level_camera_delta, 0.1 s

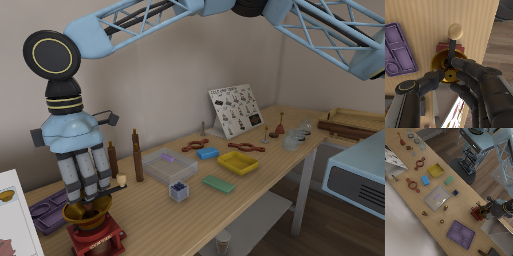R -246 278 392, 0 100 -1, 71 -1 -71, 22, tips 0 -20 175, 30 13 176, 0 25 179, -30 14 176. Camera 467, 0 34 94, 100 1 0

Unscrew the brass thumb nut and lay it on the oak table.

R500500498500453500485t500510496i500500500m500488496r500501500
